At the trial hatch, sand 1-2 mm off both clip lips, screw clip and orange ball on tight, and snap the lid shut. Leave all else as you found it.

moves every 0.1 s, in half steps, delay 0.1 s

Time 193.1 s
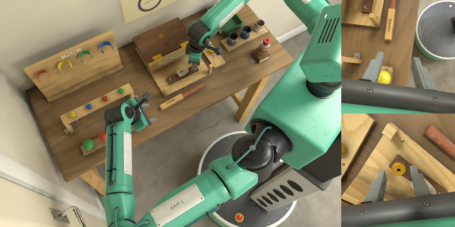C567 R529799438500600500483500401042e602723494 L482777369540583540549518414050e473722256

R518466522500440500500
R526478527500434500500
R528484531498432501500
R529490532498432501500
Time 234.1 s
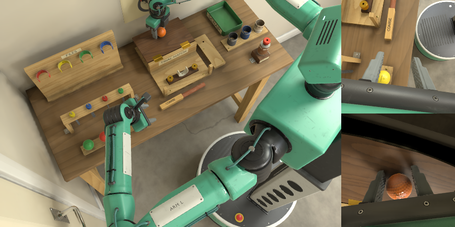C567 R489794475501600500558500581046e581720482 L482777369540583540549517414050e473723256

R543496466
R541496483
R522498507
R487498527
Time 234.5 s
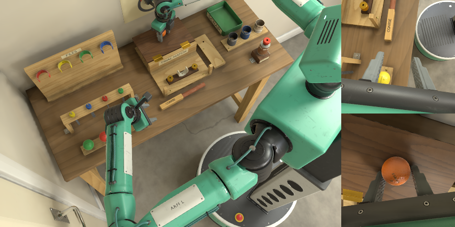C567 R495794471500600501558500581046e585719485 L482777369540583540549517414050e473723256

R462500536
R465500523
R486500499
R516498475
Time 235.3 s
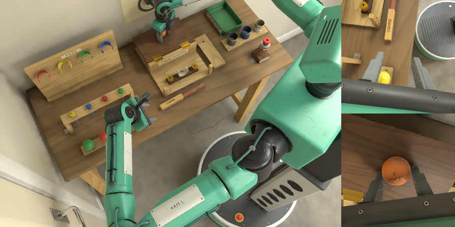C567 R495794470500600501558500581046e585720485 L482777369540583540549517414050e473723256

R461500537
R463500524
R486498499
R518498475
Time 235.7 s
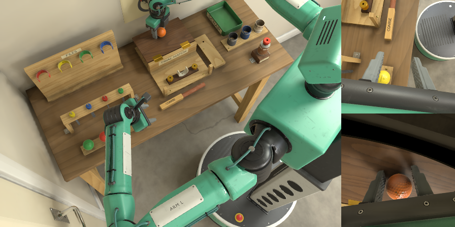C567 R488795475501600500558500581046e581721482 L482777369540583540549517414050e473723256

R543496466
R542496480
R522498507
R488500529
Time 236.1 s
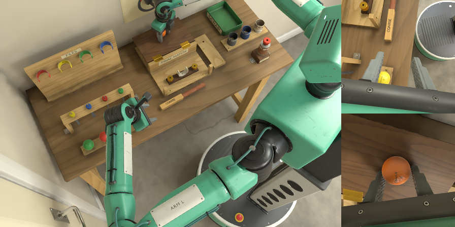C567 R495794470500600500558500581046e585720485 L482777369540583540549517414050e473723256

R462500536
R465500523
R484500499
R518498475
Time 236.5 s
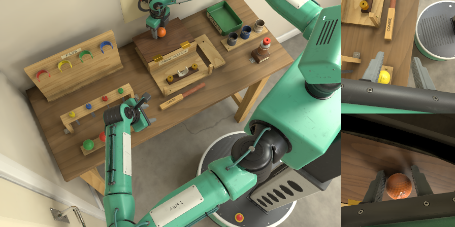C567 R489795475501600500558500581046e581721482 L482777369540583540549517414050e473723256

R543496466
R542496480
R522498507
R488498529
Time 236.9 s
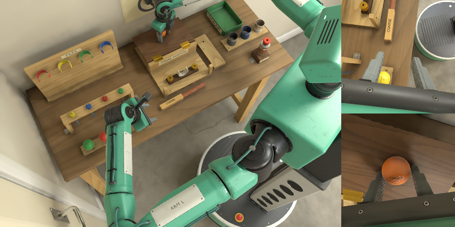C567 R495794471500600501558500581046e585720485 L482776369540583540549517414050e473723256

R462500536
R464500526
R482500500
R516498475
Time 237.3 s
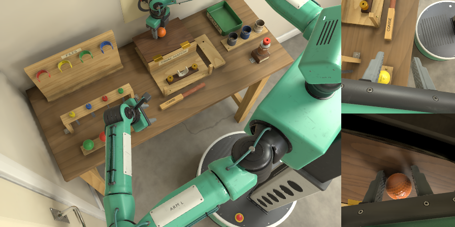C567 R489795475501600500558500581046e581721482 L482777369540583540549517414050e473723256

R543496466e524490519
R543496479
R525496505
R499498519
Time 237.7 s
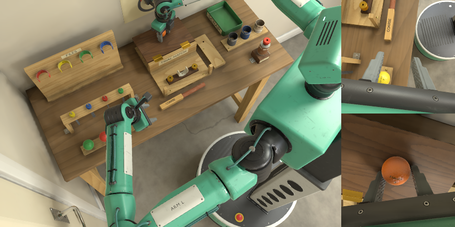C567 R495794471500600500558500581047e586719486 L482776369540583540549517414050e473723256

R484500522
R484500517
R490500507
R496500502
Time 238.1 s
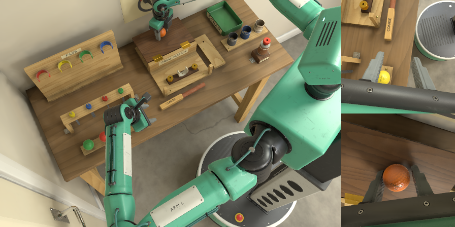C567 R492794473500600500558500582046e584720484 L482777369540583540549517414050e473723256

hold
hold
R503498501500500500489
hold
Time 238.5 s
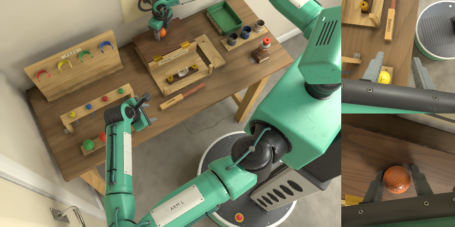C567 R492794473500600500558500581046e583720484 L482777369540583540549517414050e473723256

hold
hold
R505498502500504500500
R505498502500524500500
R504498503500548500500
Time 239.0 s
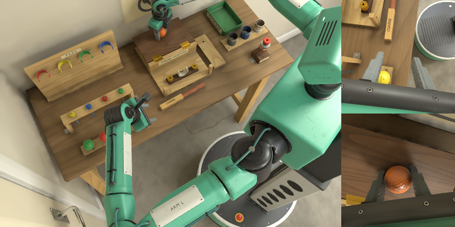C567 R492794472500600500560500580041e583720484 L482777369540583540549517414050e473723256

R504498503503560501500
R504498503503558501500
R504498503500540500500
hold
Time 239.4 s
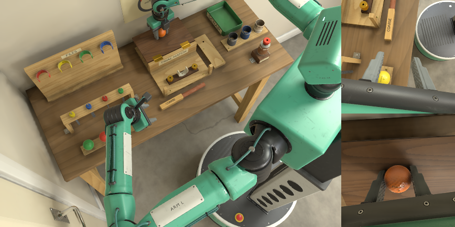C567 R492794472500600501585499553042e583720484 L482777369540583540549517414050e473723256

hold
R504492500503504501500
R507484496504502503500
R508474494506502503500
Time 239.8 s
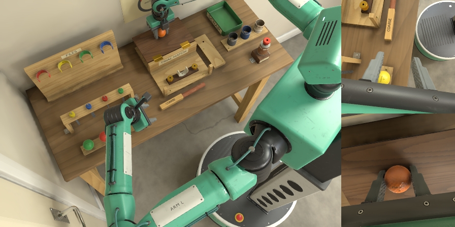C567 R492794472500600501587499550041e583720484 L482777369540583540549517414050e473723256

R510468490507502505500
R514460484510500506500
R517456477510500506500
R521456471511500508500
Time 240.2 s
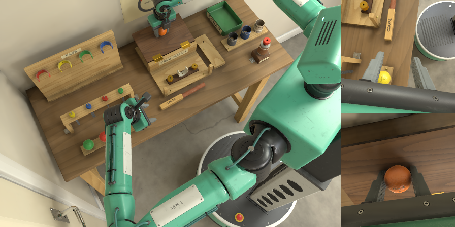C567 R493788470497600507587499549041e585715485 L482777369540583540549517414050e473723256

R525456462514500509500
R528460455515500508500
R532466449515498508500
R534476448515498508500
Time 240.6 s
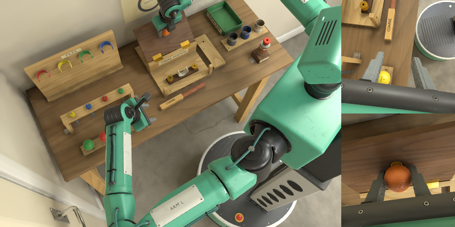C567 R497779463490598518587500549041e588708487 L482777369540583540549517414050e473723256

R534484446515498508500
R536494445514500509500
R535502443514500509500e485486488
R534512448514500506500e478490484
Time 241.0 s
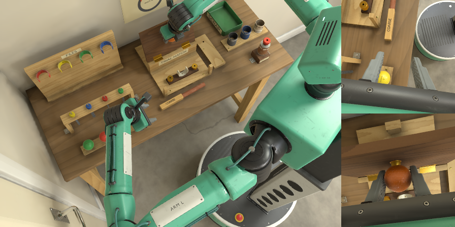C567 R503776452484594529587500549041e588703486 L482777369540583540549517414050e473723256

R533518451512498505500
R529524457506498503500
R526526464
R522524473500500500500
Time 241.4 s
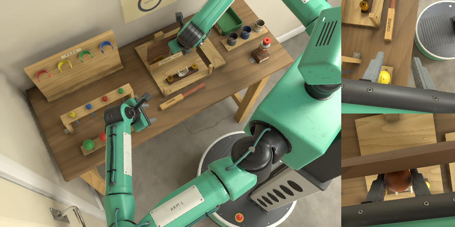C567 R509779442479591537587500549041e585702484 L482777369540582540549517414050e473723256

R515520481
R512512489
R508506494
hold
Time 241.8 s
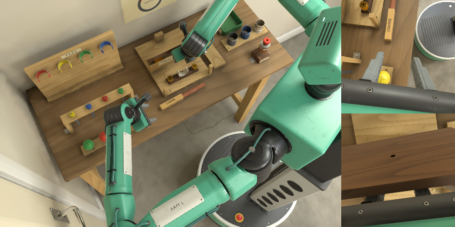C567 R511783437479590537587500549041e582704483 L482777369540583540549517414050e473723256

R504500500
hold
hold
R504498503500500500512
hold
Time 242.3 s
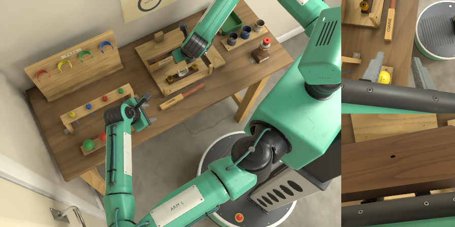C567 R512784436479591537587500549041e582705482 L482777369540583540549517414050e473723256

hold
hold
R504498495
R514496479
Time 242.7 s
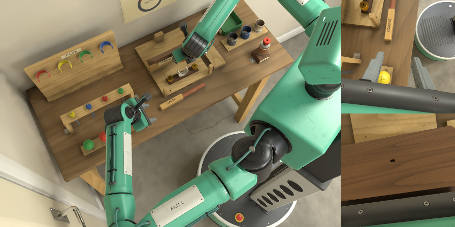C567 R512784437479591537587500549053e582705482 L482777369540583540549517414050e473723256

R526494459
R531502447
R534512444
R530522450
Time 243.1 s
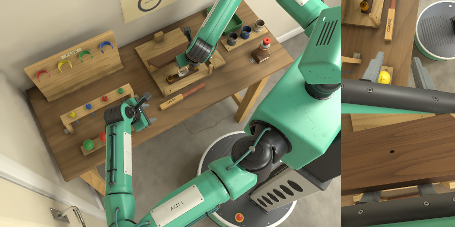C567 R516784429479591537587500549053e579705481 L482777369540583540549517414050e473723256

R526526459
R520528469
R516528478
R511526487
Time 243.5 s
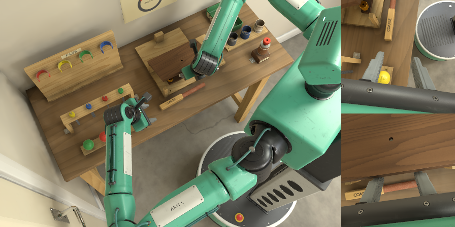C567 R521790420479591537587500549053e575709477 L482777369540583540549517414050e473723256

R510522490
R512506485496500497500
R515486476493500495500
R513458477485500492500
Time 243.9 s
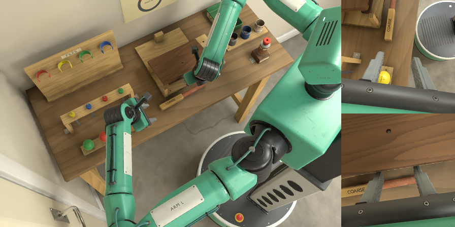C567 R523794417480591536587500549053e573712476 L482777369540583540549517414050e473723256

R510440485477500487500
R500442504474500485500
R492460520474500485500
R484478533475500486500
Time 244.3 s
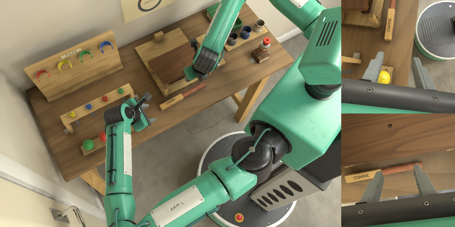C567 R524784414488597523587499549053e578709480 L482777369540583540549517414050e473723256

R480492540478500489500
R480506540
R486516533
R492524520500500500500
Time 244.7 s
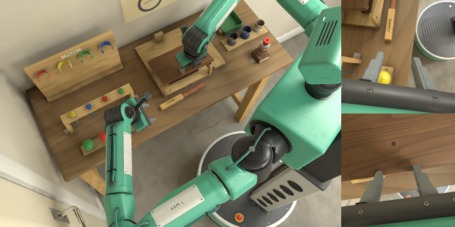C567 R520782422496600508587500549053e585711485 L482777369540583540549517414050e473723256

R499528507
R503528501
R503530501
R503534501
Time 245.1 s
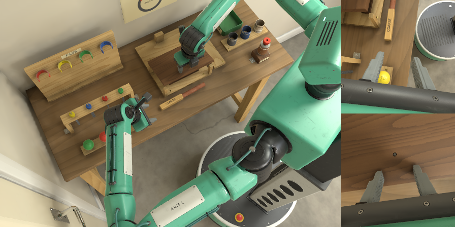C567 R518786424496600508587500549053e585714486 L482776369540583540549517414050e473723256

R502534504
R503530505e493508495
R503528505
R501516502
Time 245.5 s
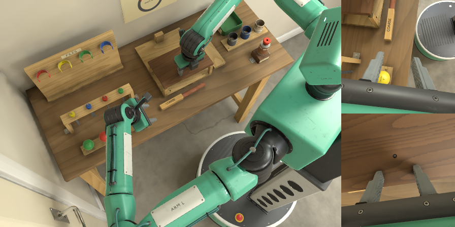C567 R519792424496600507587500549053e585716485 L482777369540583540549517414050e473724256

R503510501
hold
hold
hold
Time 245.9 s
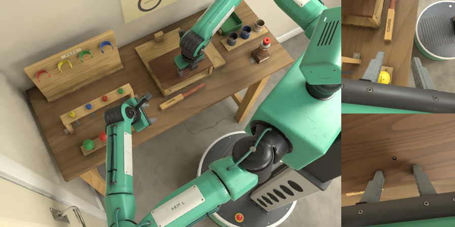C567 R519793425496600507587500549053e585717485 L482777369540583540549517414050e473723256

hold
R506486494502500499517
R508460489
R511424483
R516404478
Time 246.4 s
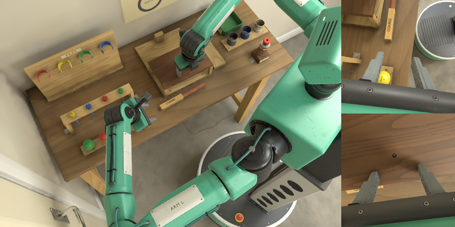C567 R519790424496600508587500549070e585715485 L482777369540583540549517414050e473724256

R516402478
R513416482
R509436486
R506454490
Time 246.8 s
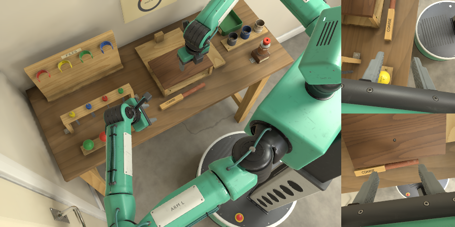C567 R522770419496600508587500549070e585704484 L482777369540583540549517414050e473723256

R506476494
hold
R503498501
hold
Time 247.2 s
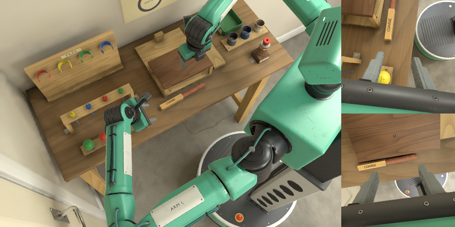C567 R522764418496600508587499549070e585701484 L482777369540583540549517414050e473723256

hold
hold
R504500500
hold
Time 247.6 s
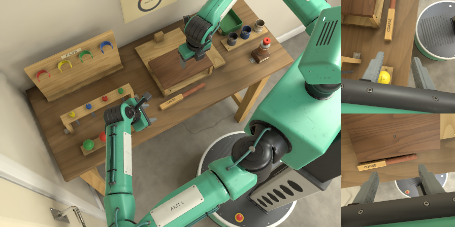C567 R522764418496600508587499549070e585701484 L482777369540583540549517414050e473723256

hold
hold
hold
hold
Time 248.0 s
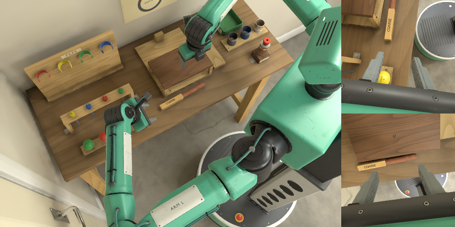C567 R522764418496600508587499549070e585701484 L482777369540583540549517414050e473723256

done
